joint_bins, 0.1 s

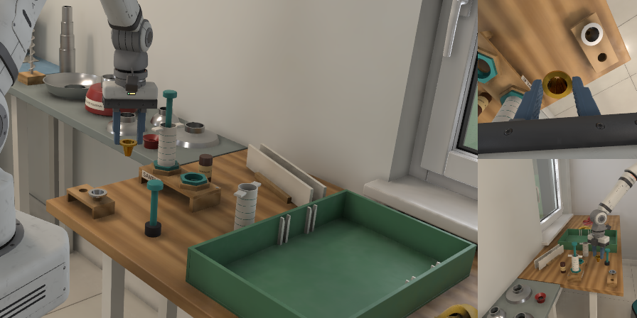R joints -15 44 93 0 43 -29, 621 153 152, -1 0 -100, -70 71 0, 38. Torso joints 539. Camera -458 -668 639, 83 42 -36, 48 -87 9

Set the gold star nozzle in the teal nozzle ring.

136 133 116 128 135 121 77 128
